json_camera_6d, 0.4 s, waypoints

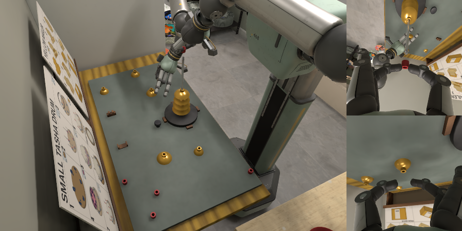R -77 -162 1112, -51 66 55, 16 71 -69, 25, tips 0 -22 129, 23 102 129, 0 20 131, -23 102 129. L 38 -232 815, -28 24 93, -81 46 -36, 11, tips 0 17 129, 23 -84 143, 0 -12 131, -23 -78 145. Base. Camera 1680, 0 -67 -74
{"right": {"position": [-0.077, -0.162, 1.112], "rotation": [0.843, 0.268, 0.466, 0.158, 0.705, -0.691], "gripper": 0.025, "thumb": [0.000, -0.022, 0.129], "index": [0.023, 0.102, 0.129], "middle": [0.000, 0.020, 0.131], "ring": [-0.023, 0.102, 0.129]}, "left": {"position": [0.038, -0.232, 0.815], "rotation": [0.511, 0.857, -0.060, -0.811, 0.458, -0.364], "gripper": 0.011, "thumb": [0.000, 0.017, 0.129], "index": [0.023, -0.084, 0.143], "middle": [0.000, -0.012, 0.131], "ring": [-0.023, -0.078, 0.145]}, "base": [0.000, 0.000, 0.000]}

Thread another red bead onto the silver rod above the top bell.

{"right": {"position": [-0.088, -0.150, 1.126], "rotation": [0.846, 0.283, 0.452, 0.134, 0.708, -0.694], "gripper": 0.025, "thumb": [0.000, -0.022, 0.129], "index": [0.023, 0.102, 0.129], "middle": [0.000, 0.020, 0.131], "ring": [-0.023, 0.102, 0.130]}, "left": {"position": [0.038, -0.232, 0.815], "rotation": [0.511, 0.857, -0.061, -0.811, 0.458, -0.364], "gripper": 0.000, "thumb": [0.000, 0.009, 0.125], "index": [0.023, -0.088, 0.140], "middle": [0.000, 0.000, 0.124], "ring": [-0.023, -0.079, 0.145]}, "base": [0.000, 0.000, 0.000]}
